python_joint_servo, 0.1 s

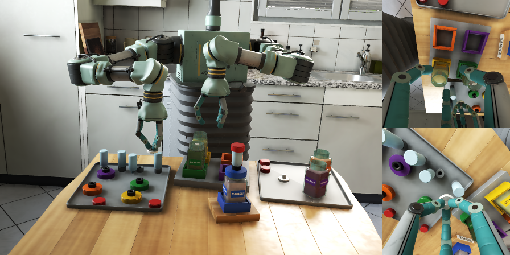R joints 72 57 -76 119 -137 116 117, 403 -283 113, 0 0 -100, 9 100 0, 8, tips 0 -11 146, 11 6 145, -11 6 146. L joints 85 3 -79 102 -137 126 73, 377 -73 186, 0 0 -100, 94 33 0, 61, tips 0 38 147, 33 -19 147, -34 -19 146. Torso joints 334. Base. Camera 1587 -380 525, -94 18 -28, 18 98 4
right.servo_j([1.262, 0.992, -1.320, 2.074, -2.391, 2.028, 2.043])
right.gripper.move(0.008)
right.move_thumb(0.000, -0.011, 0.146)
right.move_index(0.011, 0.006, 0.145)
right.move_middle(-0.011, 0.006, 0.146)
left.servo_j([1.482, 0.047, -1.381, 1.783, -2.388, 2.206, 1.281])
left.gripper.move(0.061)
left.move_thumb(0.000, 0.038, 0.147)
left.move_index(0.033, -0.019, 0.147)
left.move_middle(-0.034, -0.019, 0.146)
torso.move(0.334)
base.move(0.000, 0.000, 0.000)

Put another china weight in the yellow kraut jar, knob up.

right.servo_j([1.339, 0.851, -1.301, 2.184, -2.384, 2.166, 2.216])
right.gripper.move(0.000)
right.move_thumb(0.000, 0.000, 0.140)
right.move_index(-0.003, -0.002, 0.137)
right.move_middle(0.004, -0.002, 0.137)
left.servo_j([1.489, 0.205, -1.383, 1.761, -2.376, 2.185, 1.228])
left.move_thumb(0.000, 0.039, 0.147)
left.move_middle(-0.033, -0.019, 0.147)
